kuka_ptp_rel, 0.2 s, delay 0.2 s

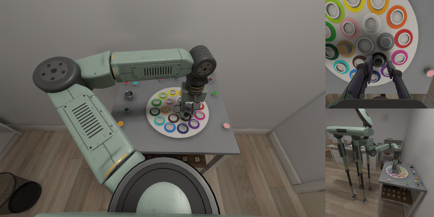R joints -50 101 82 130 76 89 99, 571 -103 854, 1 0 -100, 0 -100 0, 36. Torso joints 604. Base. Head 1 53. Camera 230 1 1325, 60 1 -80, 2 -100 0

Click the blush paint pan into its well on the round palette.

PTP_REL {A1 7.37, A2 1.13, A3 0.86, A4 -1.46, A5 -0.38, A6 -0.96, A7 -5.76}
